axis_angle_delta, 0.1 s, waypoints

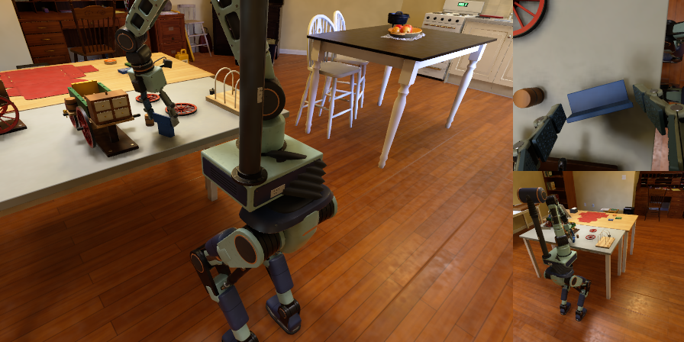R 398 131 888, 8 -25 -97, -94 -33 0, 97. Base. Camera -563 545 1320, 63 -56 -54, -65 -76 3

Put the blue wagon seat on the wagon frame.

position: 0.0 0.0 -0.3; rotation: -0.12 -0.37 -0.92 0.7
base: 0.0 0.0 0.0
